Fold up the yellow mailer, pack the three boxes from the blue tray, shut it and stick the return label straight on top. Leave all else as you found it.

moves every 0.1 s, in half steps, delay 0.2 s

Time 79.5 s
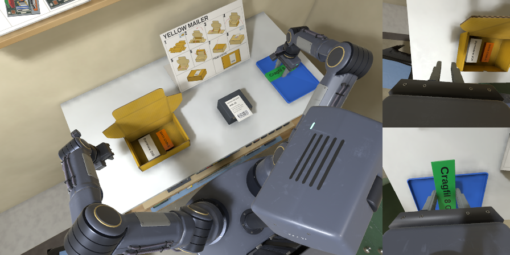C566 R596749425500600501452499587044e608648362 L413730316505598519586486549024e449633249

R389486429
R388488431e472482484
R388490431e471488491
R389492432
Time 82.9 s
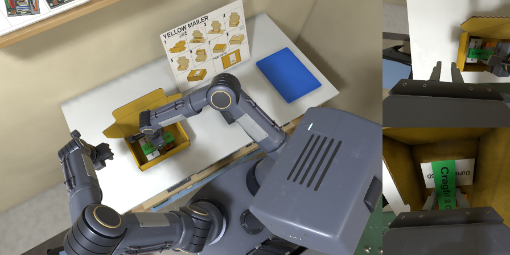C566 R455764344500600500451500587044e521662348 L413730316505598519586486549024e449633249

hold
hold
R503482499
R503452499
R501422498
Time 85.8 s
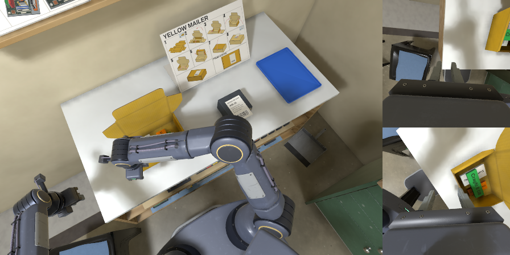C566 R446726305498600505491495599057e521639300 L390730278506598519588486546024e425633211

hold
hold
hold
hold
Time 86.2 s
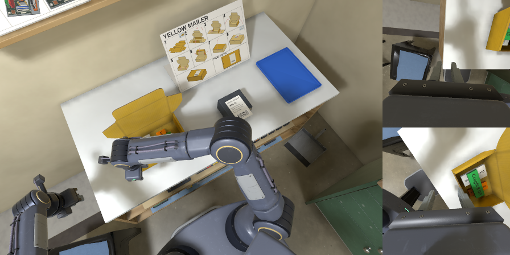C566 R446726305498600505491495599057e520639300 L390730278506598518588486546024e425633210

hold
R527480538500526504500 L531478543501500503512
R549460577500554512500 L562458587503498504500
R563452597501564514500 L578448607502498505500
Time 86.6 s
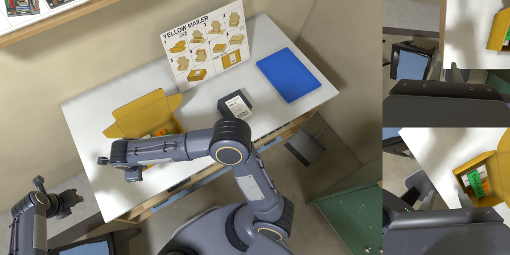C566 R446726305498600505491495599057e520639299 L390730277506598519588486546024e425633210

R560456590499562513500 L573452600502498505500
R556456588500562512500 L569454598503498504500
R556456588500562512500 L569452598503498504500
R559454592500562512500 L572452602504498505500
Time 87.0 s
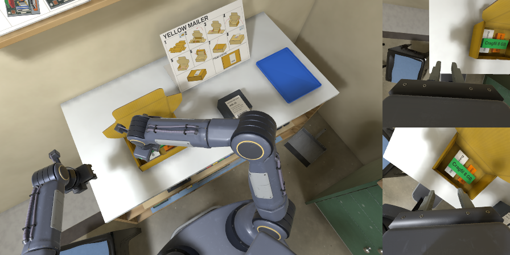C566 R457717324491599507535496594057e534633301 L404720298502598520587489547034e426633218

R558452594499562513500 L571450603504498505500
R550450592502556513500 L566442599505498507500
R535444586505546512500 L559432592507498508500
R506428584511528513500 L552418588510500510500
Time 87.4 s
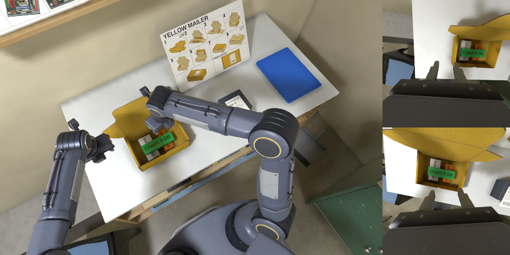C566 R469707344486598512574502567057e544630300 L419710321499598522587490549036e427635232

R474422579517510511500 L538418583513500514500
R451446576515502506500 L515442588512500511500
R444484563510500503500 L490478584510498506500e509536571
R460502539 L484498553
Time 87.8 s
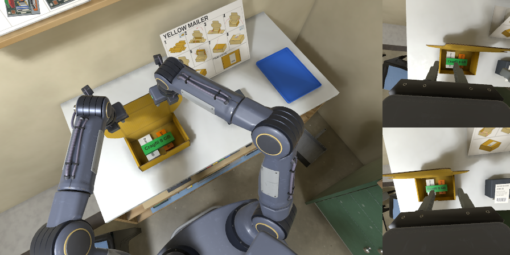C566 R470693363481595523587506549057e544631302 L430693341490596528587495549036e433636246

R485500510503500502500 L492500514
hold
R504496493
L500500500
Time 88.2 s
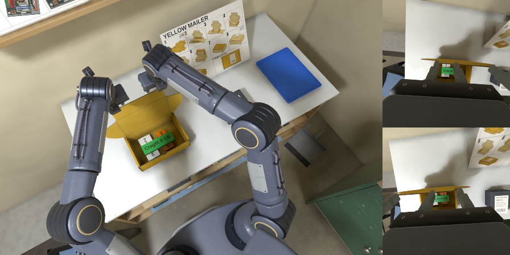C566 R462691373479594527587505549057e536636306 L428691353488594532587495549036e435641256

hold
R500500500
R501500498
R501500498
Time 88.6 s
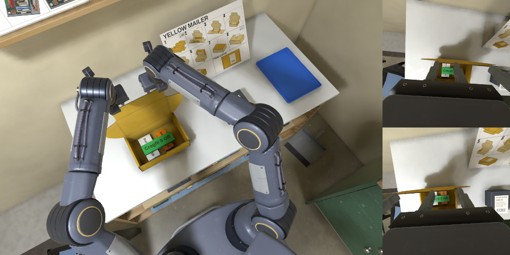C566 R463691372479594527587505549057e536636306 L429691353488594532587495549036e435641256

hold
hold
hold
R498520499500498500479 L498522499
R497538498 L497542498
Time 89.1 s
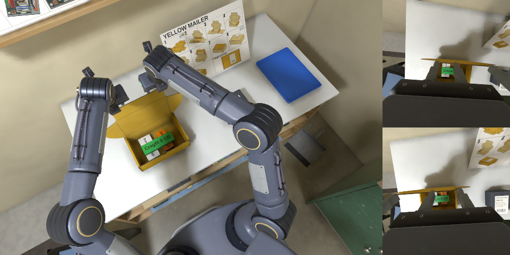C566 R462691372479594527587505549057e536636306 L429691353488594532587495549036e435641256

R505534487 L502536488
R517516470 L516516472
R526514462 L522512460
R528520463 L522518460
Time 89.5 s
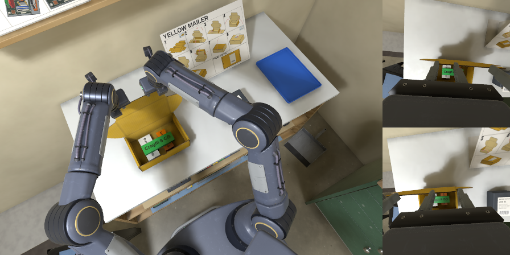C566 R462697372478594527587506550051e536636307 L428697353488594532587494549036e434641255

R528534463 L522532460
R528548463 L522548460
R524564470 L518562467
R519566478 L514564476
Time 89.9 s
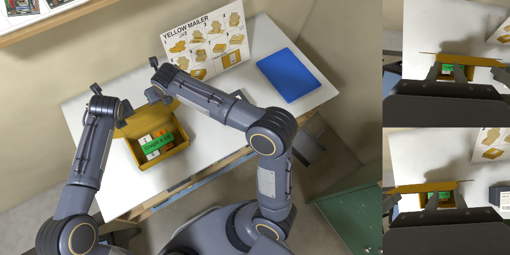C566 R466699363477593528586506550037e543631302 L433699344488593533587494549036e434636247

R513568489 L508566486
R505570498 L502568497
R494568515 L492566514
R489550524 L489550524e487526536
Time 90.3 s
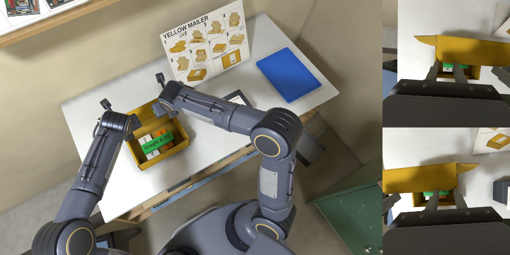C566 R470713358478594527587506550037e544631301 L436713339488594532587494549036e433636245

R500496504 L500496504e494506503
R513438477 L513436477e506480469
R515402474 L515402474
R512404495 L498404487
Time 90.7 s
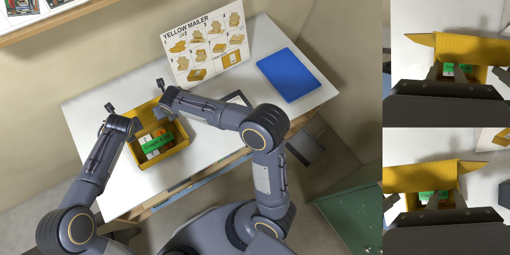C566 R468722361479594527587505549036e540634304 L434722342488594532587494549036e431639250

R539438533 L451438484
R568472558500498500500 L413472472500504500500
R567492556503482506500 L418494470506520501500
R547504535508462511500 L445504479515538502500
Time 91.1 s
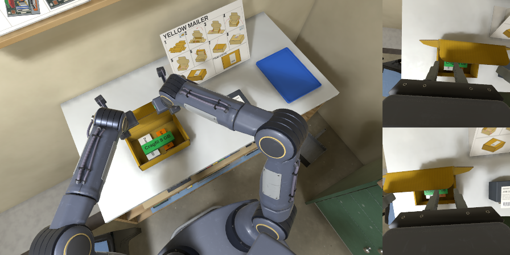C566 R474704361479594527587505550036e547630300 L432704337488594532587494549036e432635241

R534510526510450515500 L462510486520550502500
R525514521511444517500 L470514488520556502500
R524516518513442518500 L474516490520558502500
R523514517513440518500 L474514490521560500500
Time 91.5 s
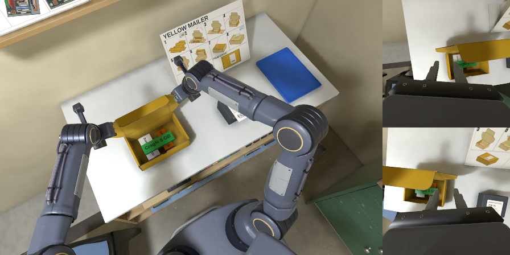C566 R485704370465591524571508570036e559631303 L418705333497590543596492525036e425635231

R523514515513440518500 L475514488521560500500e435548473
R525516516513440518500 L473514487522560501500
R524514514511442517500 L474514485522558501500
R522516514512440516500 L475516488521558500500
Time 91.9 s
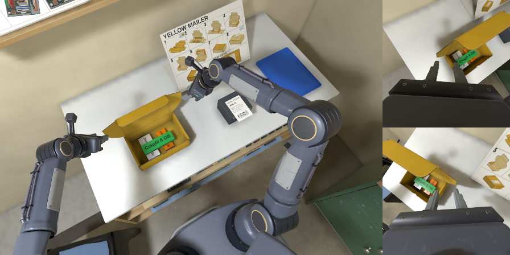C566 R490708375445583512533508594036e570636310 L412708331518583553597492479036e414643224

R500522521507440513500 L481522510514560499500
R478528527502440508500 L489530535507560499500
R466534532501442503500 L492536548503558499500
R463532530502446501500 L494534547500554500500
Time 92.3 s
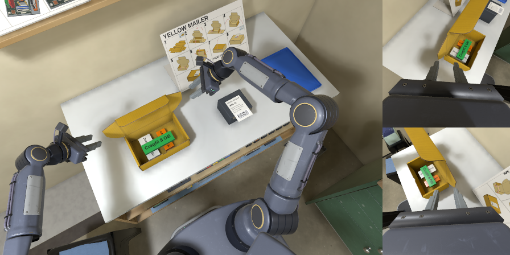C566 R493712379435575490488503599036e574647322 L406712330542575551579497438036e400658225

R474522518500464500500 L498522529500536500500
R491508504500486500500 L502506508
L503496495502502501500
hold
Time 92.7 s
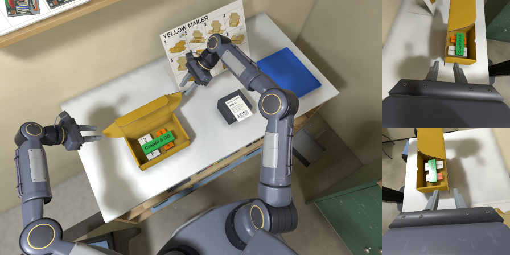C566 R485719385442574466452503588036e560666337 L404719340559574532550497414036e399675247

L500500500
hold
hold
L499498497
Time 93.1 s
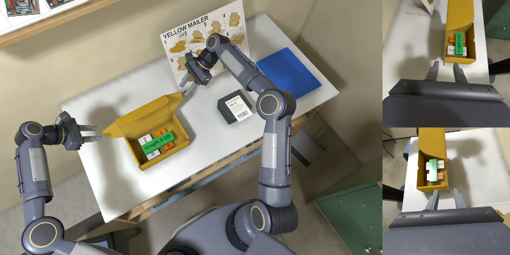C566 R486719385443574466451502587036e559667338 L405719339559574532549498413036e399675247

hold
L501500498
hold
hold
